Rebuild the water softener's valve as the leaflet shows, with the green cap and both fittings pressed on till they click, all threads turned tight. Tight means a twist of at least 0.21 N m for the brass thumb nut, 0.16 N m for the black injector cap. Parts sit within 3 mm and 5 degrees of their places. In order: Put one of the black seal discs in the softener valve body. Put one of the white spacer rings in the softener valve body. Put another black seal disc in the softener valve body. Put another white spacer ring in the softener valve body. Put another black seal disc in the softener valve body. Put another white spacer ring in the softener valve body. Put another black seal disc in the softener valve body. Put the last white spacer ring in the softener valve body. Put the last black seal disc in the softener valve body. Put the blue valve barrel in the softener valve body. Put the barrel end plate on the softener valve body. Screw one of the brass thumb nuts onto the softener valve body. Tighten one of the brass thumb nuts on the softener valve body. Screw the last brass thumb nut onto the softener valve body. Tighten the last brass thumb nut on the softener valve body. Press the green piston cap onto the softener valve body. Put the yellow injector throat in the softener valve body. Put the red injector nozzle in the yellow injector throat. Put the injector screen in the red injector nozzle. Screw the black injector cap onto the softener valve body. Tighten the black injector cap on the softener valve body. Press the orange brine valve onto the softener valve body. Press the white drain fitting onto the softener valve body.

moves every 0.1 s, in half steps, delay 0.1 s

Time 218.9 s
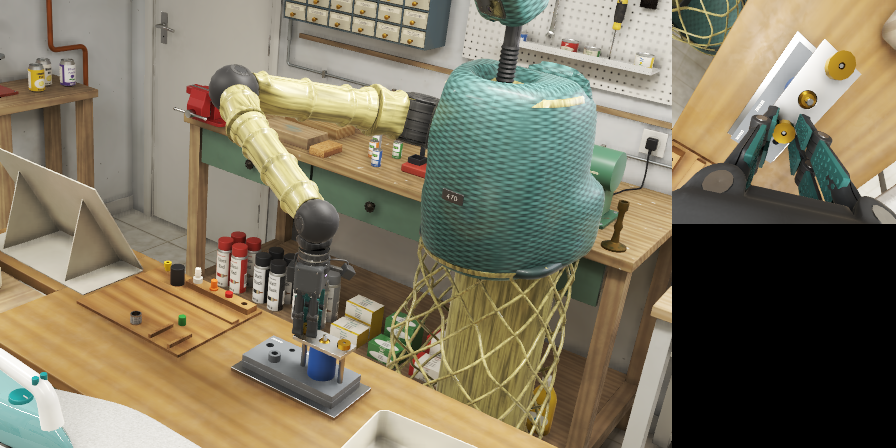C523 R507723644500600500468500405025e453631746

R501498498500560500500
hold
hold
hold
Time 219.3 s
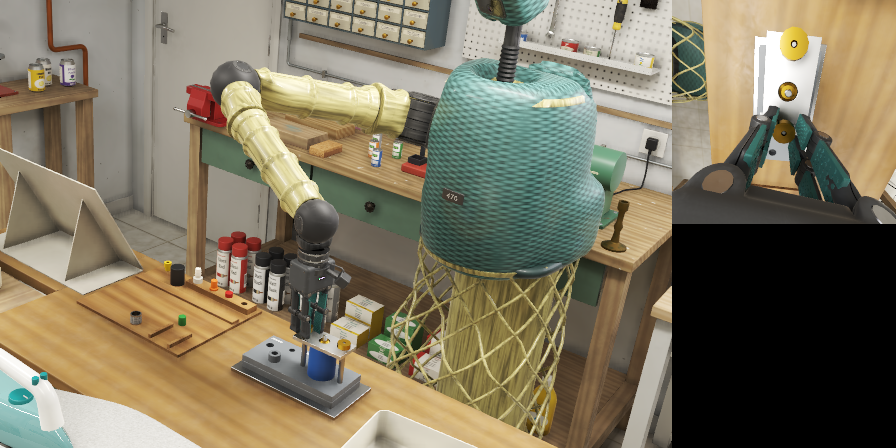C523 R507723644500600500429500429025e454629746

R500498500500500500512
hold
hold
hold
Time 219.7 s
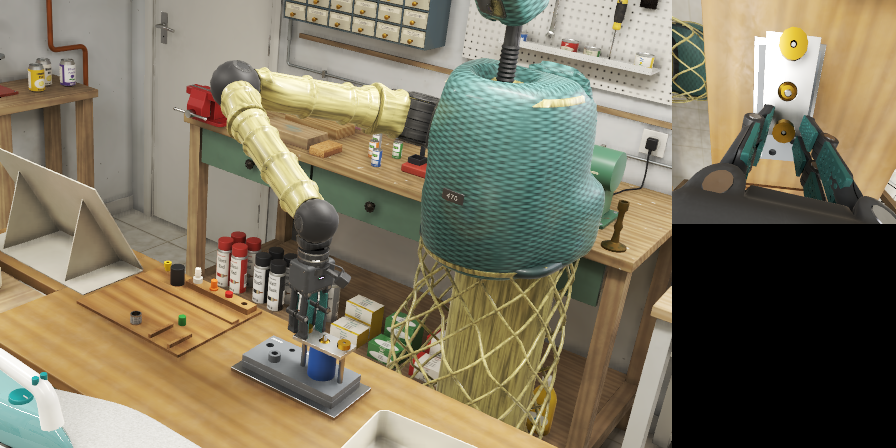C523 R507722644500600500429500429037e453629746

R502500501500494500500
R502500501500484500500e498504503
R501500498500460500500e497512500
R501500498500426500500e496514502
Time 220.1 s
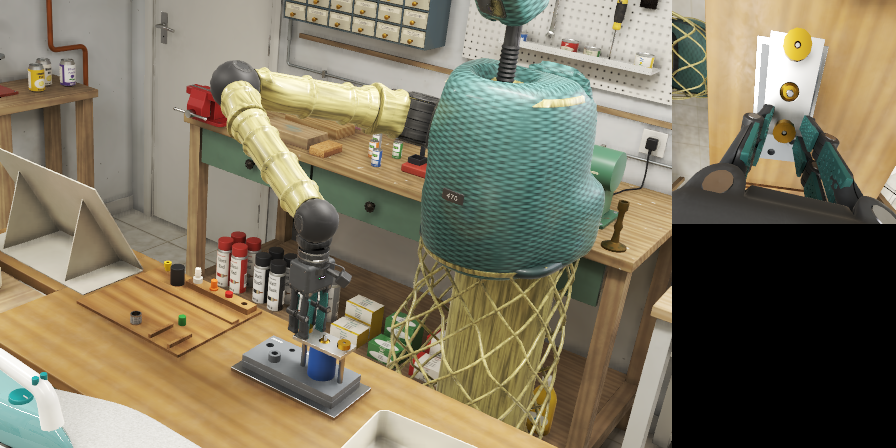C523 R507722644500600500433500425037e453629746

R500502500500406500500e496514502
R500500500500400500500e496514502
R500500500500400500500e497514500
R500500500500400500500e496510505
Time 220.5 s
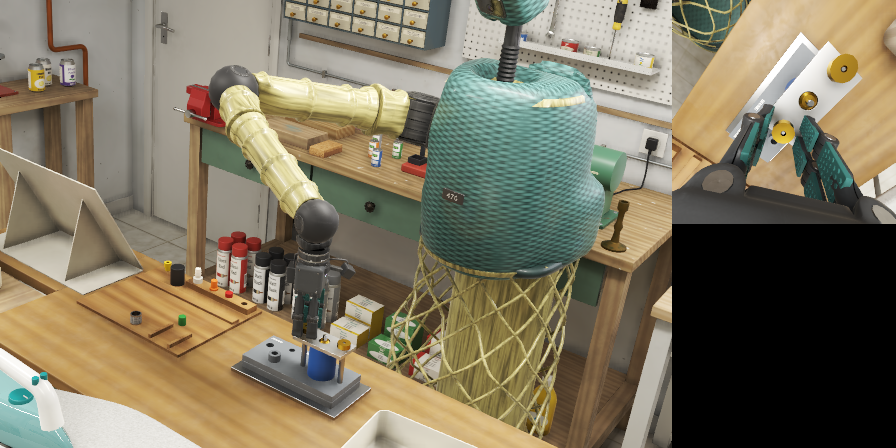C523 R507722644500600500492500400037e452632746

R502500501500400500500e496508505
R502498501500400500500e497514500
R500500500500400500500
R500502500500400500500e498508503
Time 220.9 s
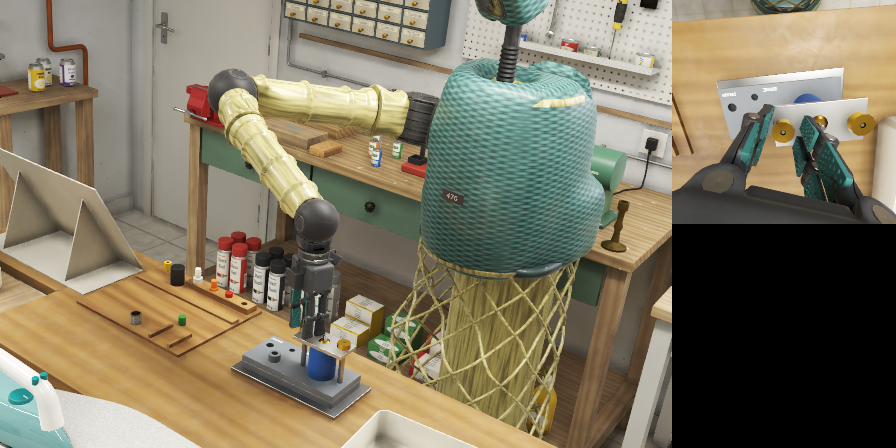C523 R507722644500600500563500422037e452635747

R501500498500400500500e498514499
R500500500500400500500e498516499
R500498500500400500500e498506503
R502500501500400500500e498508503
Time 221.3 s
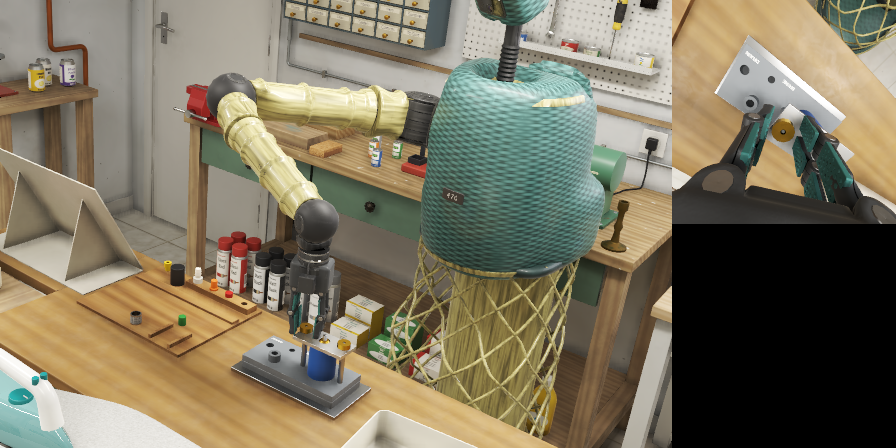C523 R507722644500600500599500487037e451637747

R501500498500398500500e500512497
R501500498500398500500
R500500500500400500500e499506502
R502498501500400500500e498510503
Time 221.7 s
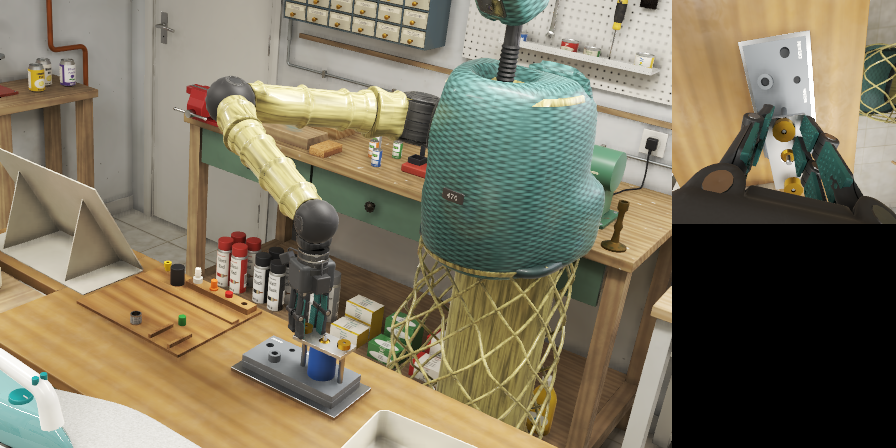C523 R507723644500600500580500559037e451638748

R502500501500400500500e498508503
R501498498500400500500e499504502
R501500498500400500500e500510497
R500500500500400500500e498508503
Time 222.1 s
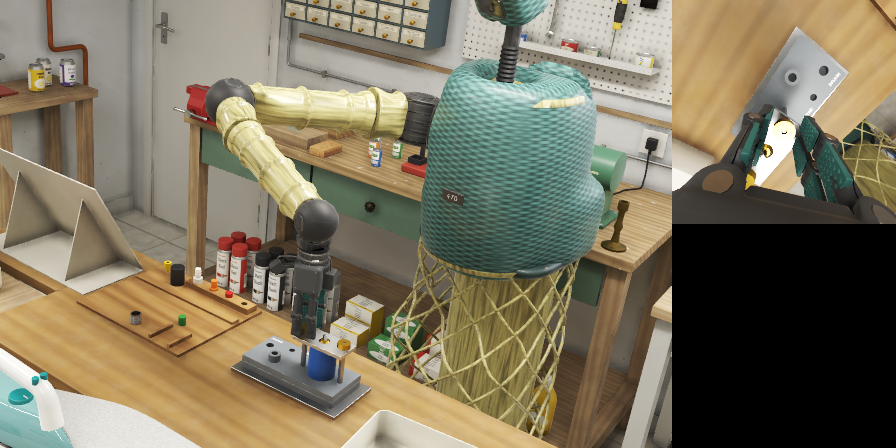C523 R507722644500600500517500599037e451640748

R500500500500400500500e499506502
R502502501500400500500e498508503
R500498500500400500500e498504503
R502500501500400500500e499506502
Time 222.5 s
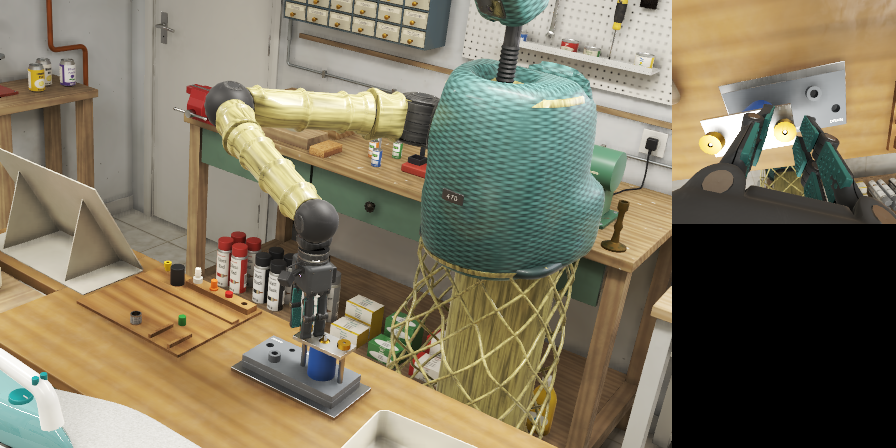C523 R507722644500600500444500583037e450642748

R501500498500400500500e499504502
R500500500500400500500e499504502
R500498500500400500500e499504502
R500500500500410500500e498508503
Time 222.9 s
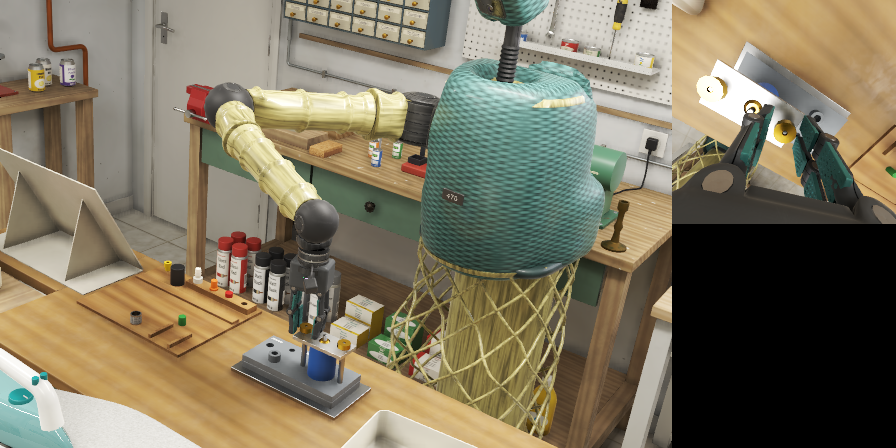C523 R507722644500600500402500522037e450643748

R500500500500446500500
R500500500500482500500
hold
R503500500500500500477
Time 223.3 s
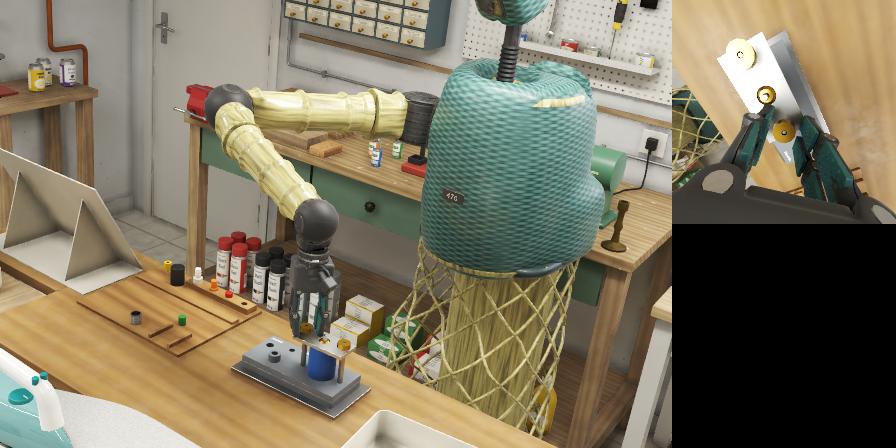C523 R507722644500600500402500479037e450644749

hold
hold
hold
hold
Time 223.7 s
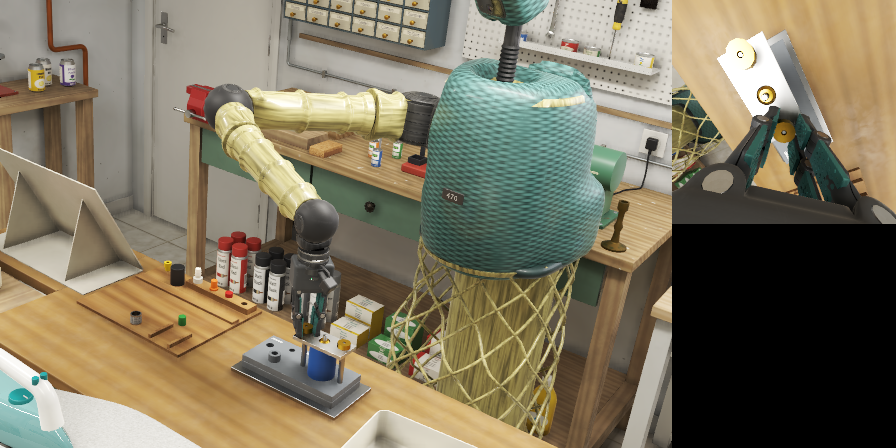C523 R506722644500600500402500478023e450644748

hold
R503500500500542500500e500500500
R503500500500584500500e500500500
R503500500500600500500
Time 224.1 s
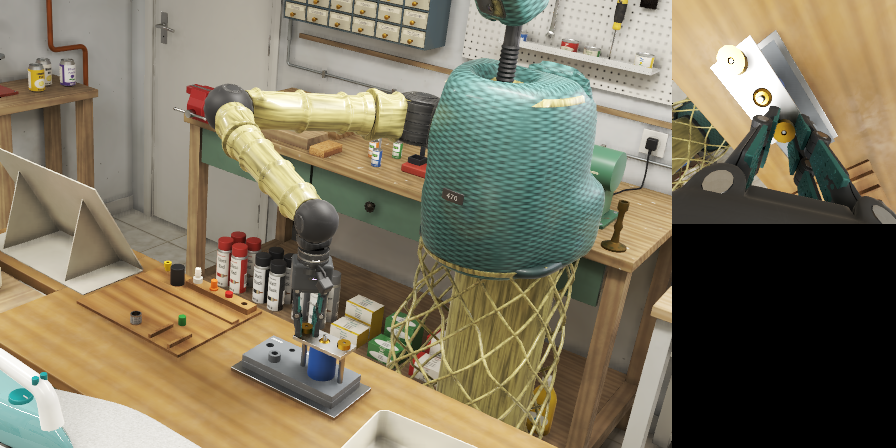C523 R506722644500600500400500500023e450644748

R503500500500600500500e501492498
R503500500500602500500e500498500
R503500500500602500500e501496498
R503500500500600500500e502494497
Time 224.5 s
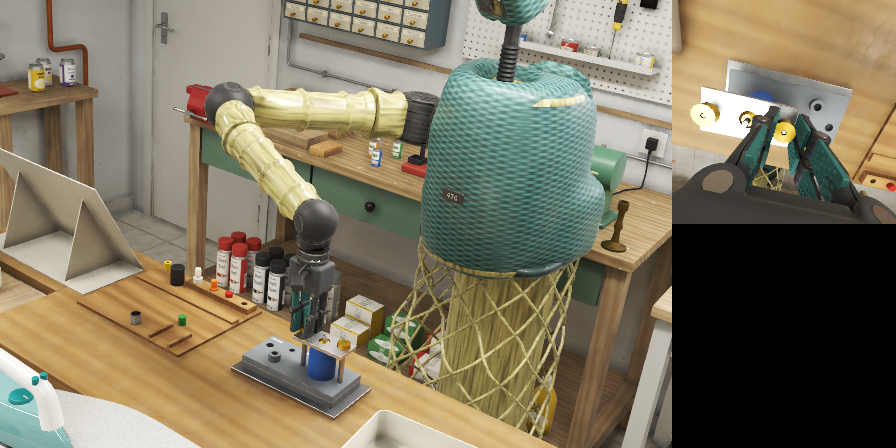C523 R506723644500600500421500561023e450642748

R503500500500600500500e502494497
R503500500500600500500e501494498
R503500500499600502500e501494498
R503498500499600502500e502494497
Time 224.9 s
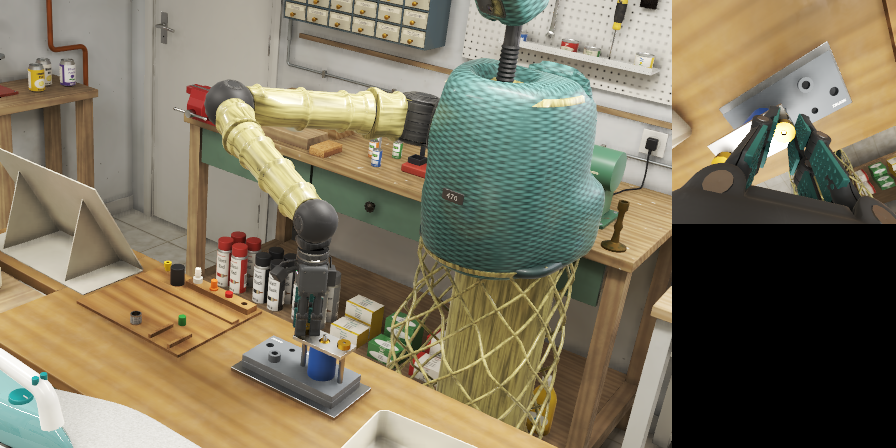C523 R506723644500600500494500600023e450641748

R503498500500600500500
R503498500500600500500e502492497
R504498498500598500500
R503498500500598500500e502494497
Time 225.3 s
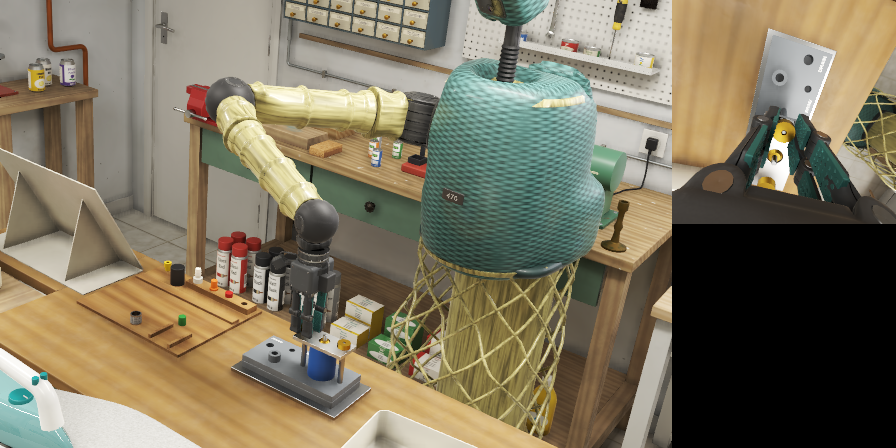C523 R506723644500600500564500577023e451639748

R503498500500600500500e501498498
R503498500499600502500
R503498500499598502500e502492497
R503498500500598500500
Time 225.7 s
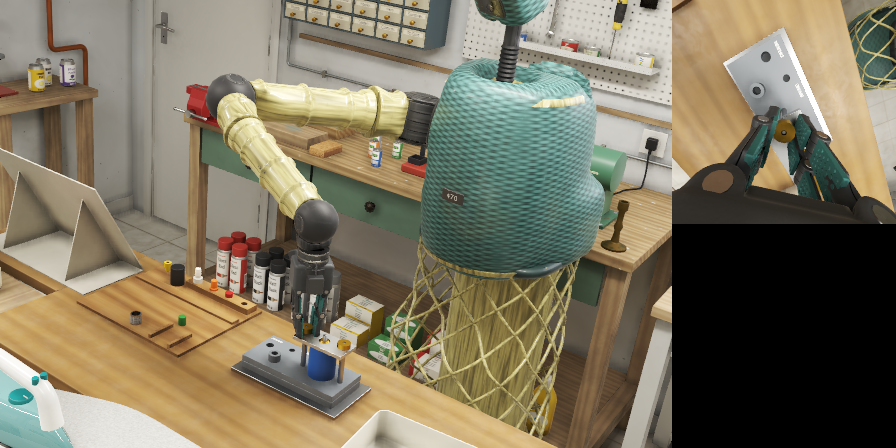C523 R506723644500600500599500512023e451637747

R503498500500600500500e502494497
R503498500499600502500
R503498500499598502500e502488501
R501498498500598500500e502496497
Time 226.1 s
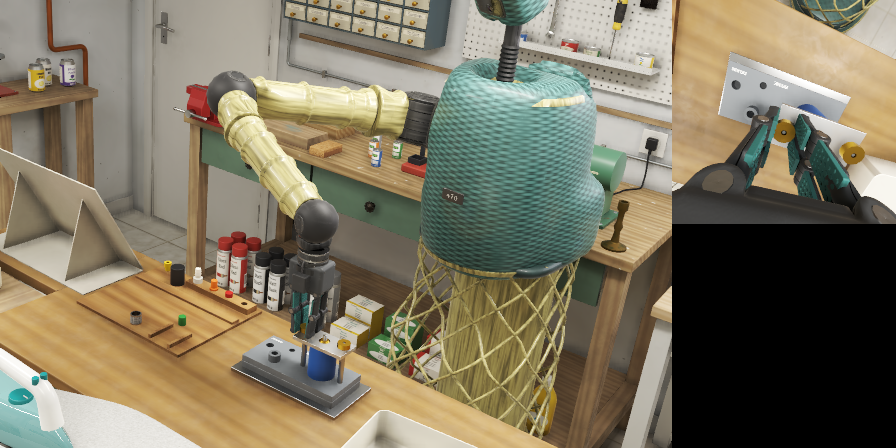C523 R506723644500600500586500449023e452635747

R501498498500594500500
R503498500500560500500
R503498500500524500500e499502502
hold
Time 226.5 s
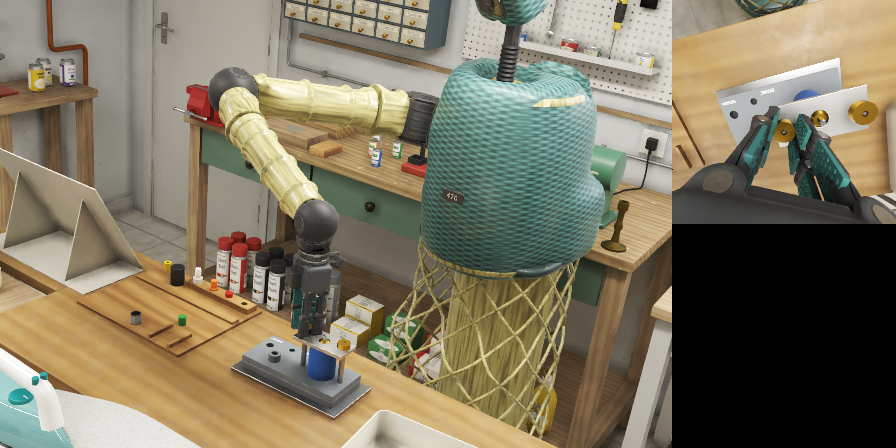C523 R506723644500600500541500409023e452633747

hold
R503498500500504500513
hold
hold
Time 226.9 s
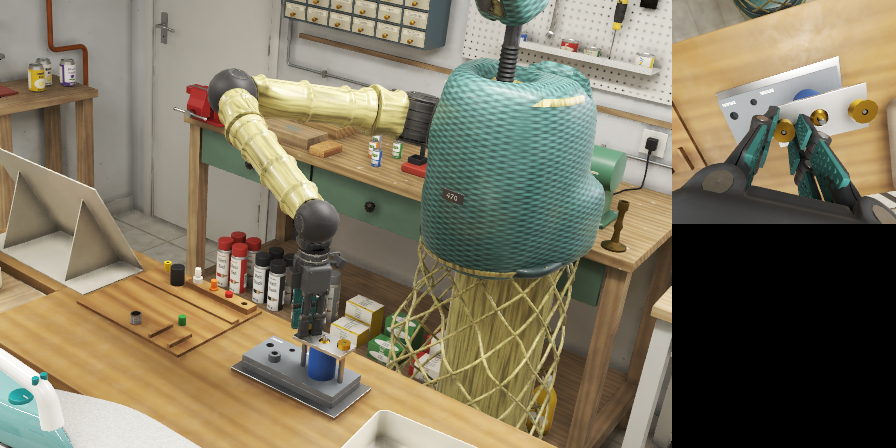C523 R507723644500600500539500408030e452634747

hold
R498496499498500499500
R497476500
R495456504500496500500
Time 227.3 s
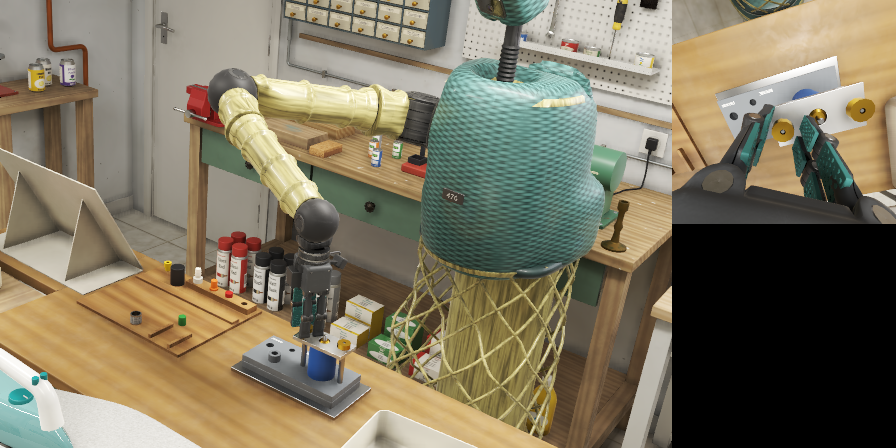C523 R507722644500600500539500408036e452634747

R483454512502482501500e493484522
R469466521500470500491
R460484527500466500500
R457492527500464500500
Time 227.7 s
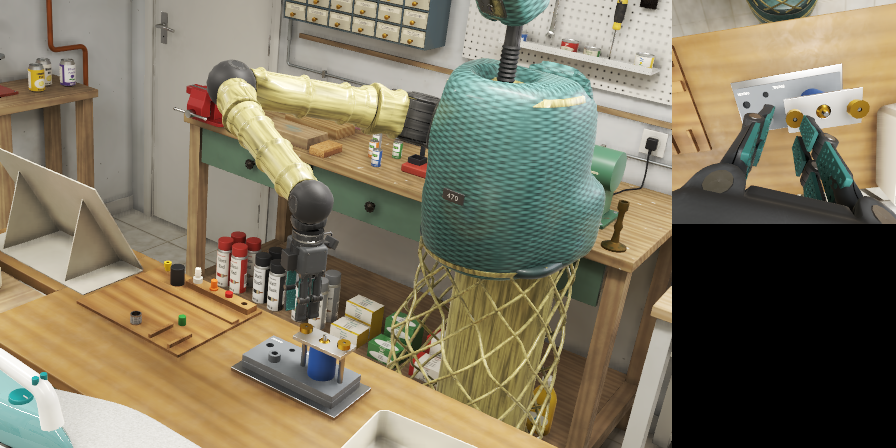C523 R503714647500600500550500413036e450630752

R460496527502464501500e485508536
R461498525502464501500
R458500526500462500500
R458500526500462500500
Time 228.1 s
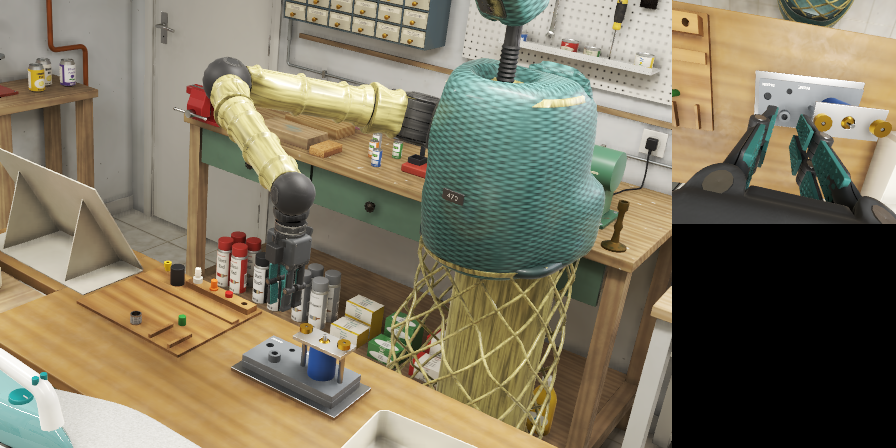C523 R492713653500600500574500433027e447631761

R457500527500464500500e487508540
R460500527500464500500e487512540
R460500527502464501500e488510539
R460500527502464501500e489510537
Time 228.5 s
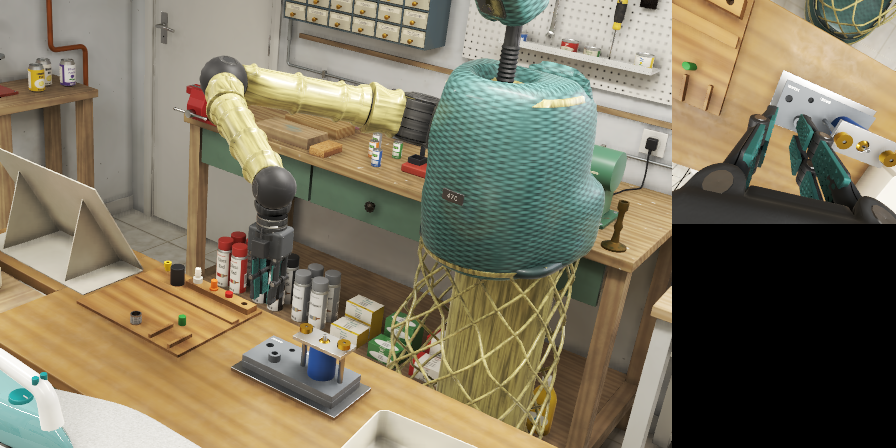C523 R483713659500600499590500456027e444632770

R460500527500464500500
R458500526500464500500
R458498526502464501500
R460498527502464501500e492510537
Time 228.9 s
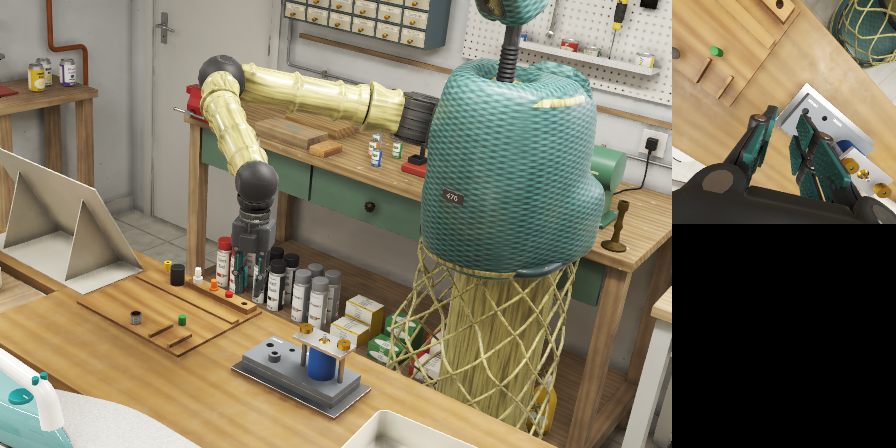C523 R474713665500600499598500482027e442634779

R460500527500464500500
R460502527500464500500
R458500526500464500500
R458498526500464500500
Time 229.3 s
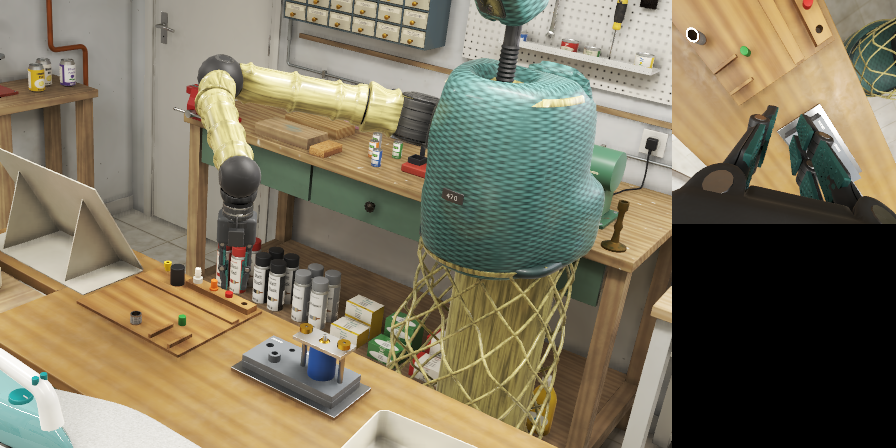C523 R466713671500600500600500507027e440635787

R460498527502464501500e496510532
R460500527502464501500
R460500527500464500500
R460498527500464500500
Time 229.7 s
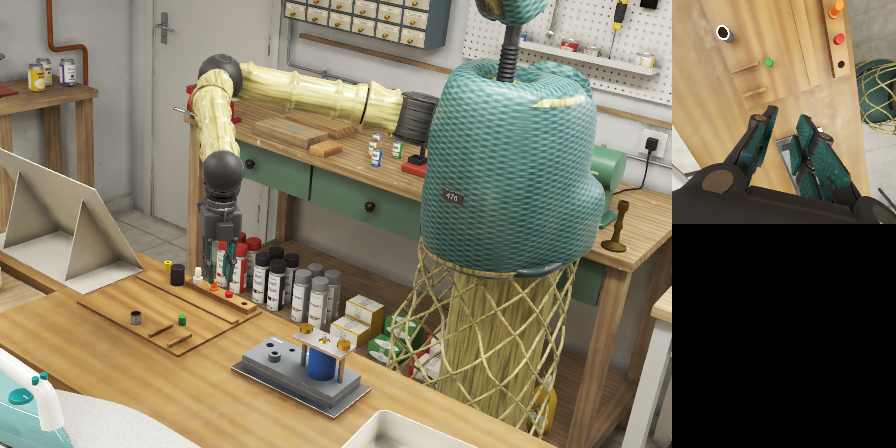C523 R455713677500600500593500537027e439637794

R460498527500462500500e498508529
R460502527500464500500e498512529
R458508526500464500500e499510532
R458514526502464501500e499512524
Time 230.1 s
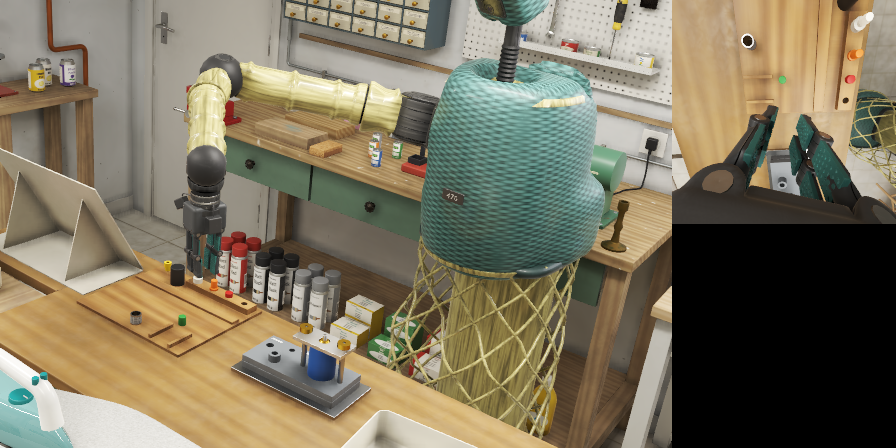C523 R446713683500600500579500562027e439638801

R461530525502464501500
R464548525500464500500
R470568520500474500500
R482582514499484502500e498532503
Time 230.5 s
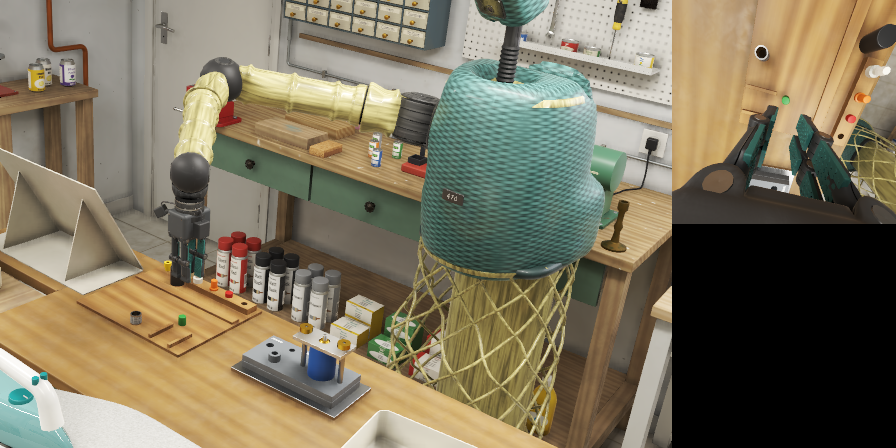C523 R437721688500600500560500580027e439642806

R494578505e497536500
R500564500e498530496
R503546500500500500500
R503534500
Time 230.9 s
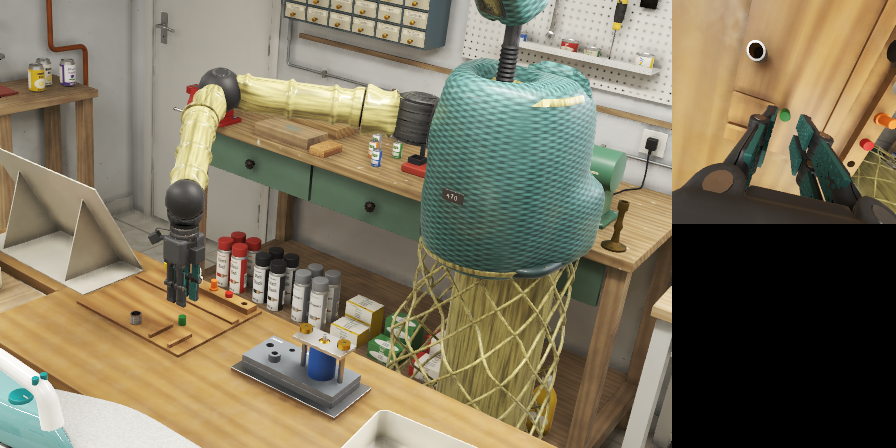C523 R435737690500600500556500583027e438648806

R500516500
hold
hold
hold
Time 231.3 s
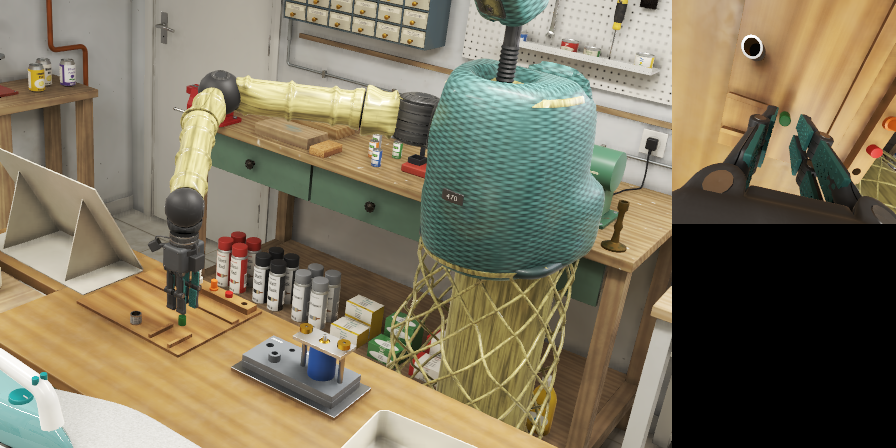C523 R435741690500600500556500583027e438650805

R502520501
R502540501
R502540501e499520494
R500526500
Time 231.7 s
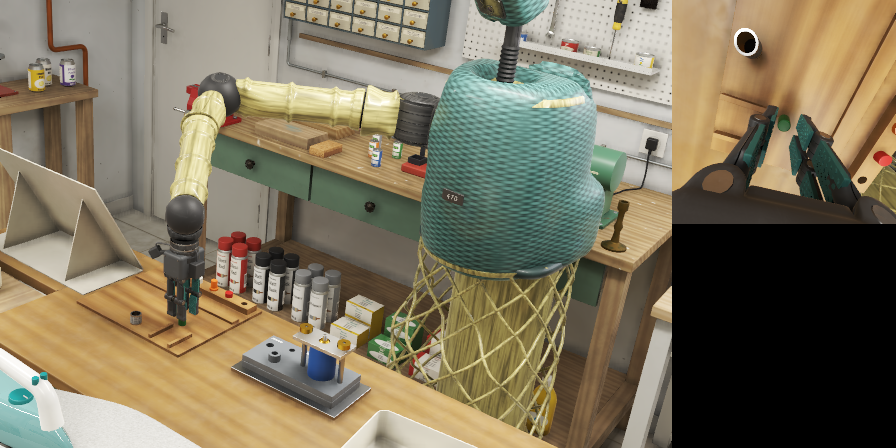C523 R435746690500600500556500583027e438651805

R502514501
hold
hold
R501498498500500500473
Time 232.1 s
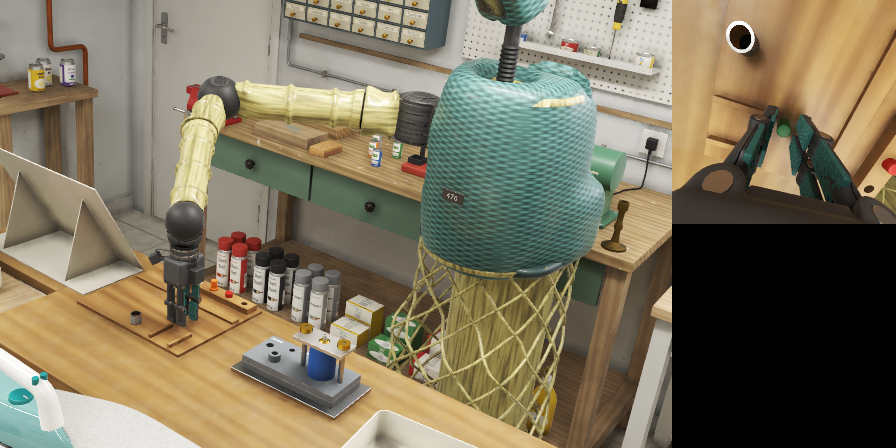C523 R435749690500600500556500583027e438653804

hold
hold
hold
R500496500
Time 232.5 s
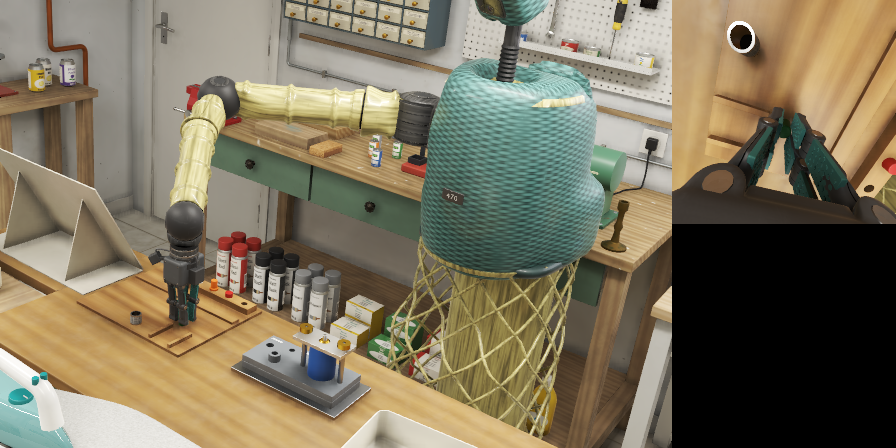C523 R435749690500600500556500583013e438653804

R500482500
R500468500
R503464500
R503470500
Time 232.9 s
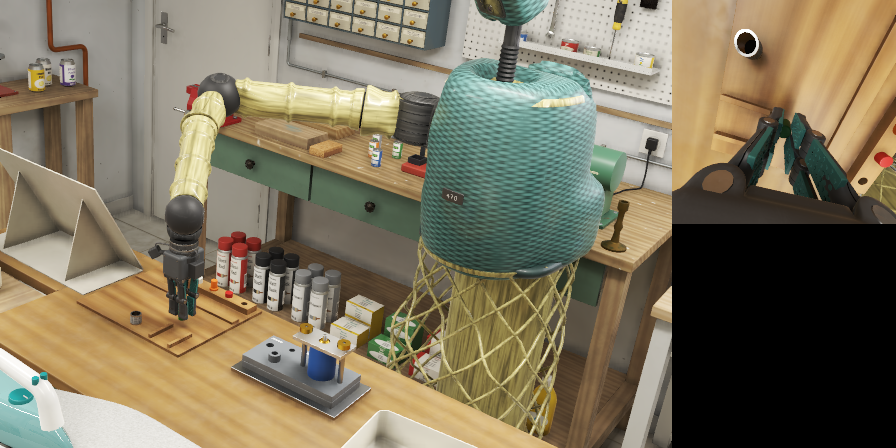C523 R435744690500600500556500583013e438652805

R501482498
R500494500
Re500508500
hold
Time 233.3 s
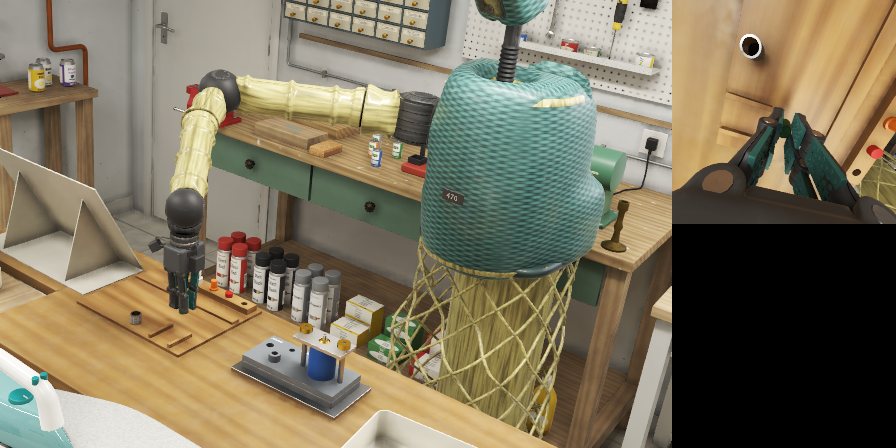C523 R435741690500600500556500583013e438650805

hold
R501474498
R503448500
R504420498e502472511
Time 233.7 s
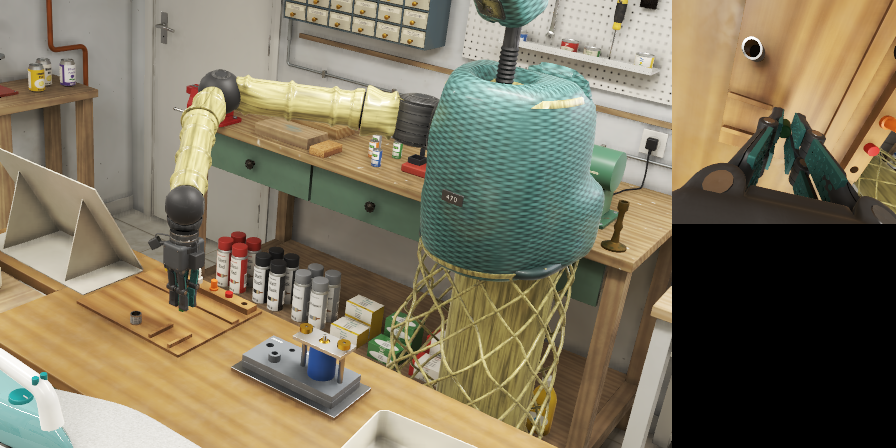C523 R435738690500600500556500583013e438650806

R508406496e502466507
R523404482e502466494
R544412468
R567434455
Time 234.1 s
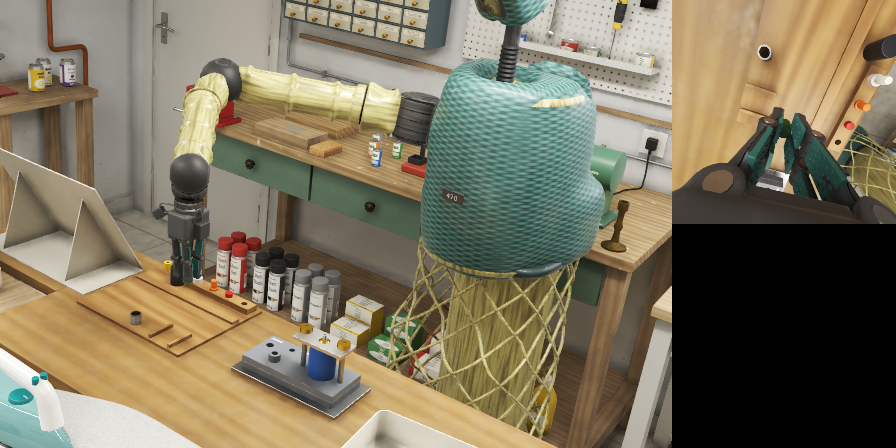C523 R437720689500600499556501583013e439643808

R581456446e502478444
R589478442e503488437
R592494442500500500500e505490431
R591498439e507488428
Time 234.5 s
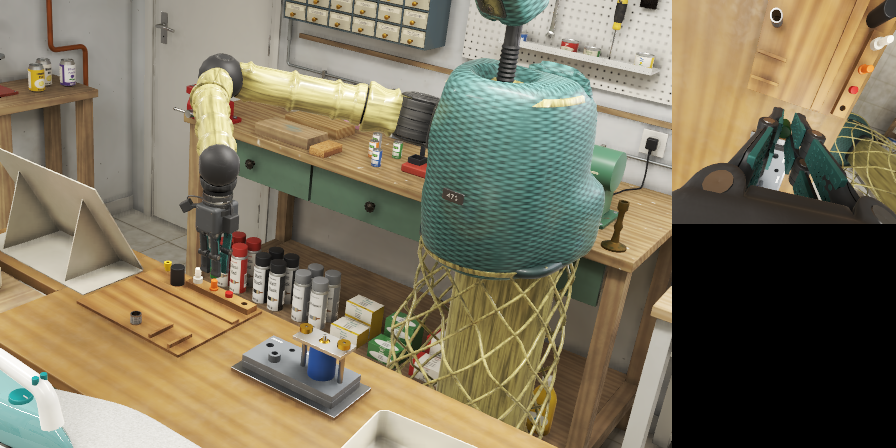C523 R456710676500600500556500583013e439637796

R591498439e509492424
R593498440e511494426
R592500442e515496421
R590500440e519494419
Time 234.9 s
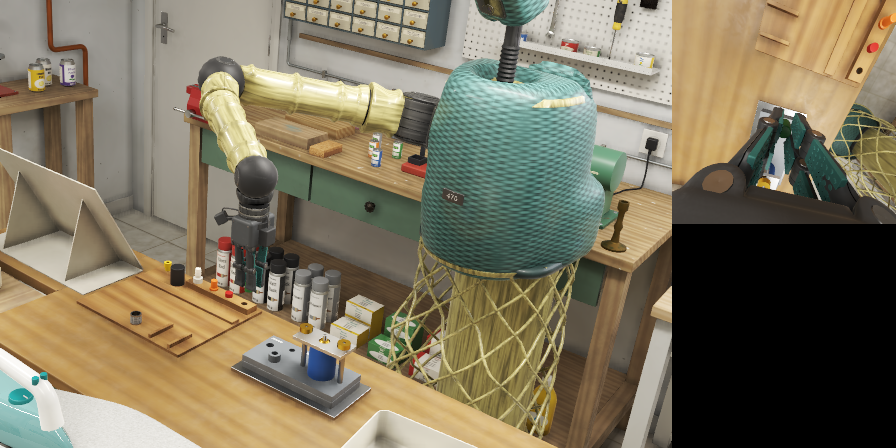C523 R477710663500600500556500583013e441635779

R592500442e523494417
R593500440e525496416
R592500442e528498416
R587504445e530500420
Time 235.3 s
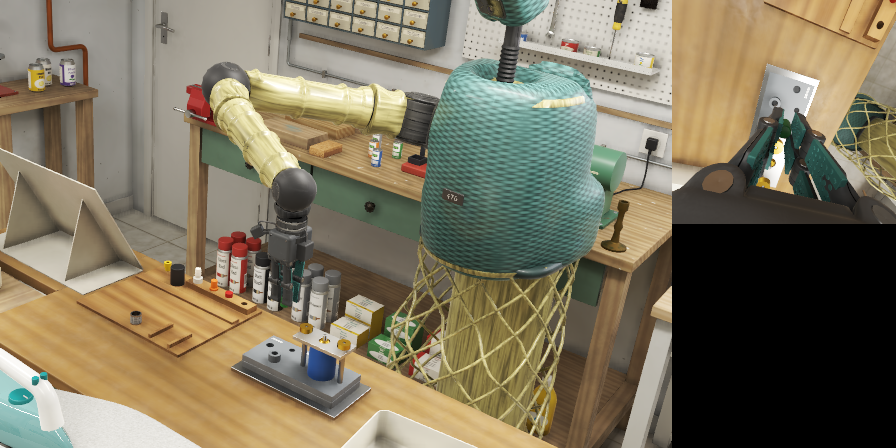C523 R497710650500600500556500583013e446634761

R579506449e531502426
R565510457498502499500e527502440
R554514465e523504452
R534518478e515512466
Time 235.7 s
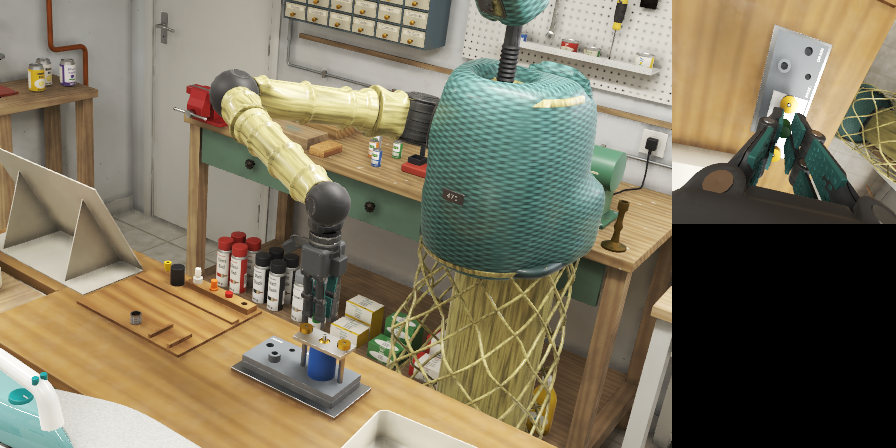C523 R513712640500600500556500583013e453634744

R518520489e507514480
hold
R502504501
R500500500
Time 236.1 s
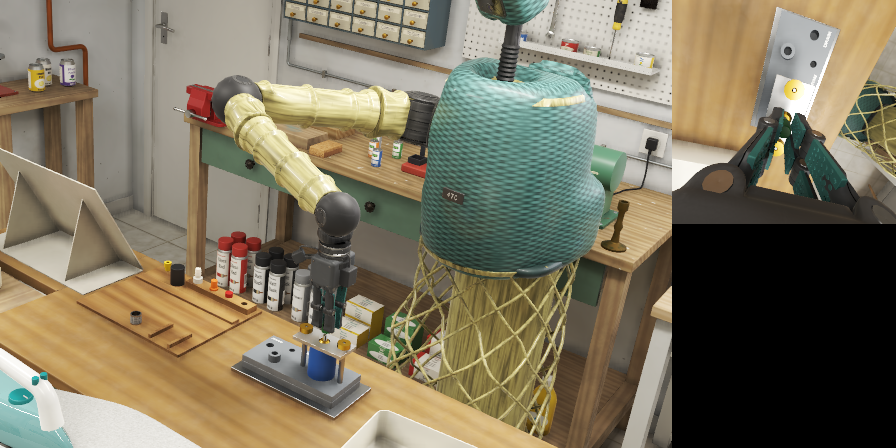C523 R516715638500600500556500583013e456636739

hold
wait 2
R499500502
hold
hold
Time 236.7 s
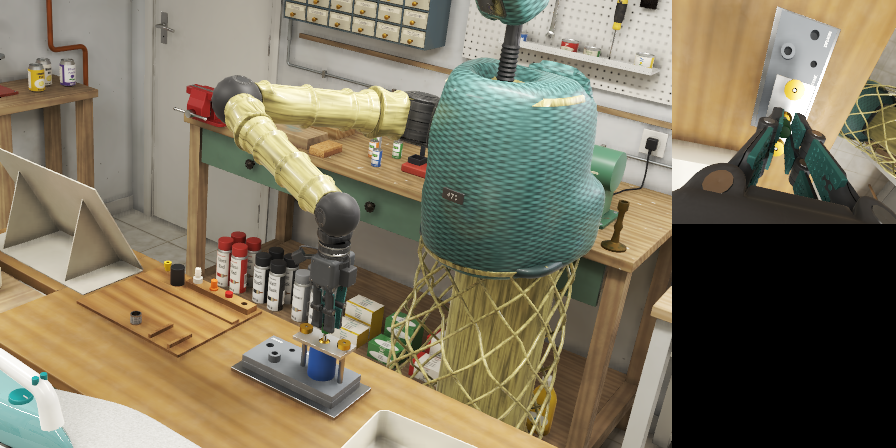C523 R516715638500600500556500583013e455636739

hold
R500504500
R500510500
R502514501
R503514500
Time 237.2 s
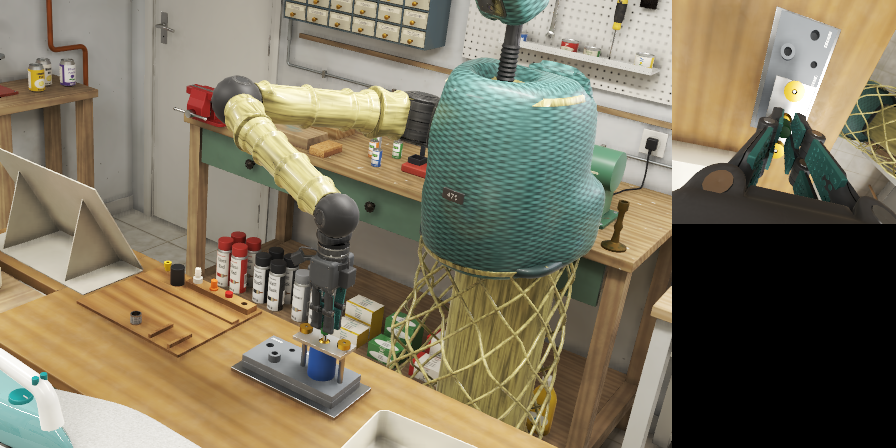C523 R516716638500600500556500583013e455636739

R501510498
hold
hold
hold
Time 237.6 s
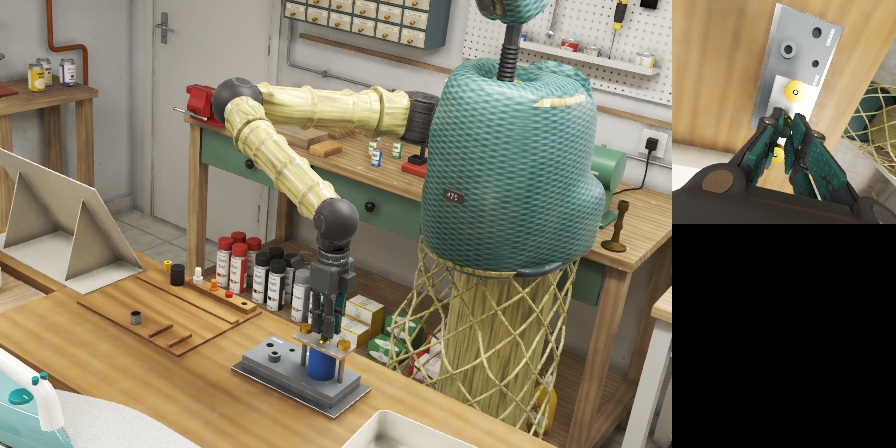C523 R516719638500600500556500583013e455637739

R500508500
R500516500
R500520500e501516496
R500518500e501518496
R500520500
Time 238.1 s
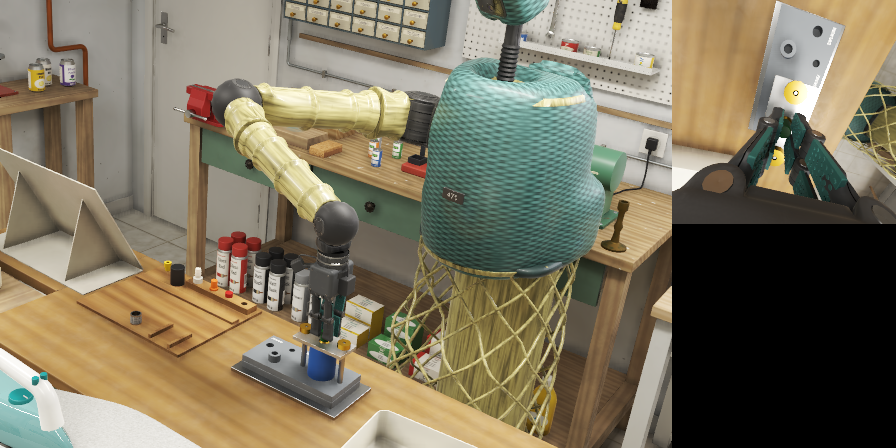C523 R516720638500600500556500583013e455638739

hold
hold
R500508500
R500498500
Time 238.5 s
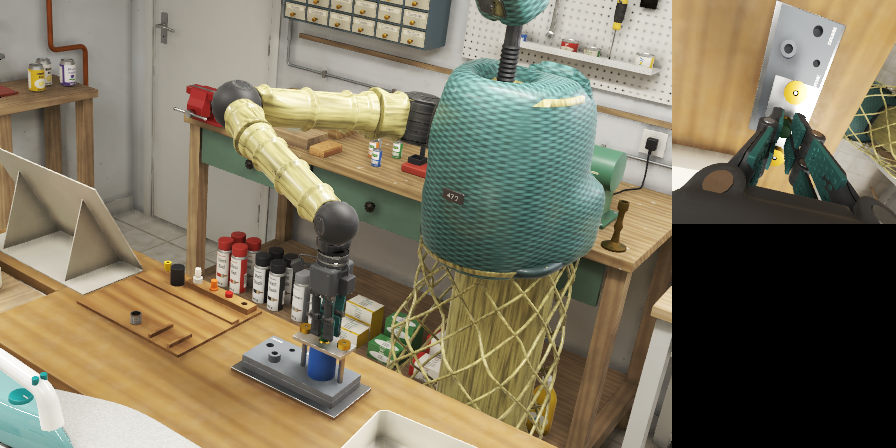C523 R516720638500600499556501583013e455639739

R500496500502500501500
R501494498
hold
hold
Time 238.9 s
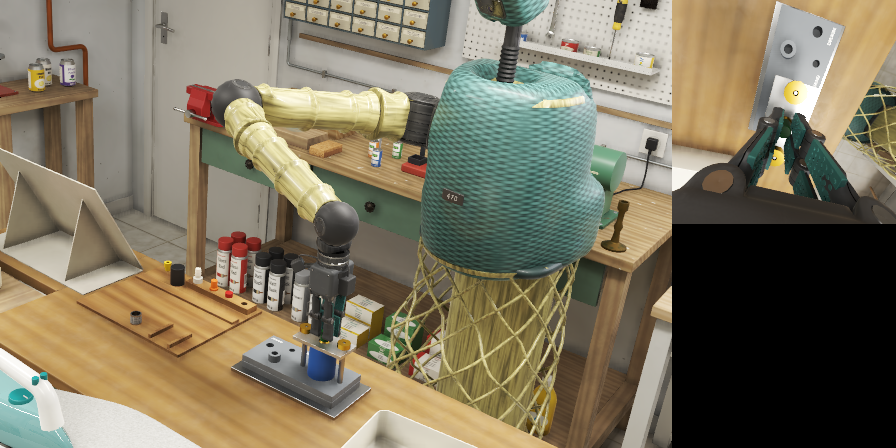C523 R516720638500600500556500583013e456638739

R500494500500500500513
hold
hold
hold
